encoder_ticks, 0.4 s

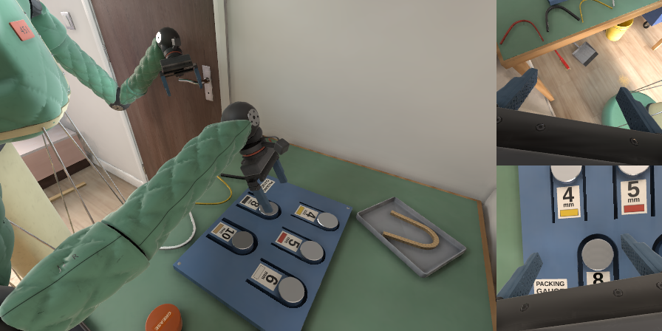R joints 13 59 -24 121 -148 95 82, 649 -485 63, 32 -33 -89, -73 -69 0, 110. L joints 19 29 -26 134 70 -88 145, 536 35 189, 4 -73 -68, -99 5 -12, 110. Torso joints 777. Camera 402 -900 500, 31 75 -59, 92 -39 -1
2196,2721,1775,3422,368,3124,2985,110,2263,2379,1756,3575,2849,1047,3701,110,777

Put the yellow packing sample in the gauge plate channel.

2194,2732,1690,3538,344,3194,3131,110,2264,2378,1756,3574,2849,1046,3702,110,776
